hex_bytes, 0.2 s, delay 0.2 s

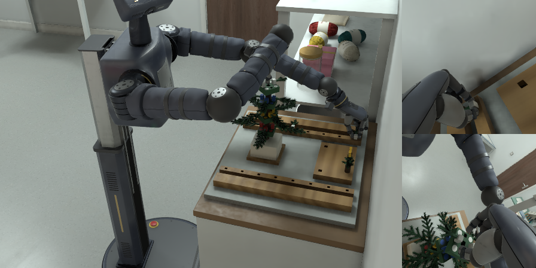R 175 753 1434, 10 99 8, -37 -4 93, 16, tips 15 24 124, 15 68 125, 6 42 67, -10 41 60, -22 41 54. L 536 1042 1484, 11 99 -5, -93 12 34, 3, tips 15 -32 125, 16 -56 127, 6 -44 74, -10 -40 66, -21 -39 60. Base. Camera 1100, -3 56 83, 100 5 0

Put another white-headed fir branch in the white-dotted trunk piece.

7156698EA86281DA9AD678008008008037F48028017F680E8017FF8117FD80280C8037F67B0800800800FFF8007EF7F68008008008007FF7E98008007E9800800800800800800
